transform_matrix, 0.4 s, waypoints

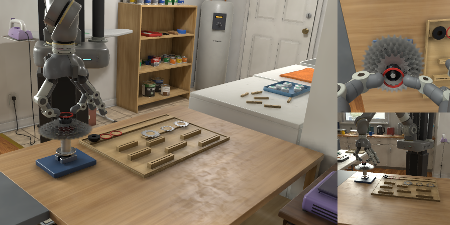R 622 3 162, -1 0 -100, -44 90 0, 32, tips 0 -29 158, 30 104 172, 0 26 160, -30 105 171. Base. Camera 1655 -3 529, -91 27 -32, 26 96 7
matrix: -0.898 -0.439 -0.005 0.622 -0.439 0.898 0.002 0.003 0.004 0.005 -1.000 0.162; gripper: 0.032; thumb: 0.000 -0.029 0.158; index: 0.030 0.104 0.172; middle: 0.000 0.026 0.160; ring: -0.030 0.105 0.171
base: 0.000 0.000 0.000

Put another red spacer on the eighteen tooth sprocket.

matrix: -0.897 -0.441 -0.003 0.620 -0.441 0.897 0.001 0.001 0.002 0.003 -1.000 0.159; gripper: 0.018; thumb: 0.000 -0.026 0.157; index: 0.030 0.104 0.171; middle: 0.000 0.023 0.158
